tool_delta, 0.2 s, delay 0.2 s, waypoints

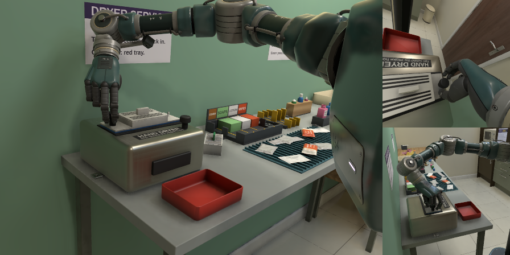R -175 218 750, 3 100 1, 12 0 -99, 37, tips 15 21 124, 24 73 125, 6 73 125, -10 40 66, -21 39 60. Base. Camera 372, 2 30 95, 100 -8 0

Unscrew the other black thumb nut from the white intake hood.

R500500498499499602501t500500500i500500500m500501500r500501500l500500499 B500500500
